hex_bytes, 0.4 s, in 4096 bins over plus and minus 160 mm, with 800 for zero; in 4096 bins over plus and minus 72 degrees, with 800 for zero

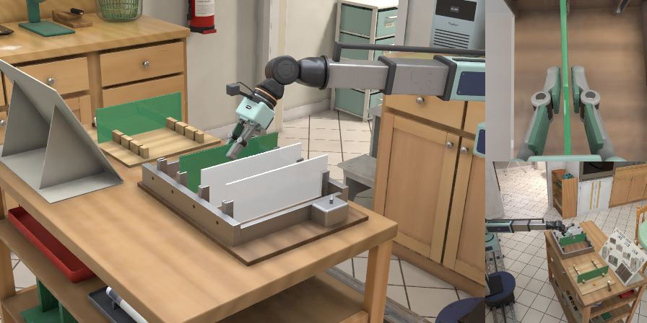R -22 582 1427, -53 76 -39, -59 0 80, 12. Base. Camera 688, 1 39 92, 100 -1 0

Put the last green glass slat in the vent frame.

81A8067C1800800800AFF800800800
